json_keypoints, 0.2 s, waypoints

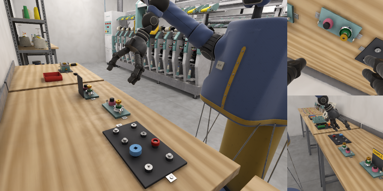R 681 -51 201, 52 15 -84, -60 76 -23, 120, tips 0 -72 177, 15 70 178, -15 70 178. Camera 770 657 365, -25 -90 -36, -97 25 5
{"arm": {"points": [619.1, -69.3, 302.4, 723.3, -104.4, 217.5, 638.6, 2.2, 184.9], "thumb": [0.0, -72.3, 176.6], "index": [15.2, 70.4, 177.6], "middle": [-15.2, 70.1, 178.0]}}

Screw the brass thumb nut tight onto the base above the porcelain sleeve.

{"arm": {"points": [600.2, -74.5, 310.6, 714.8, -106.5, 238.6, 634.5, 1.5, 199.4], "thumb": [0.0, -72.2, 176.6], "index": [15.2, 70.8, 177.6], "middle": [-15.2, 69.8, 177.8]}}
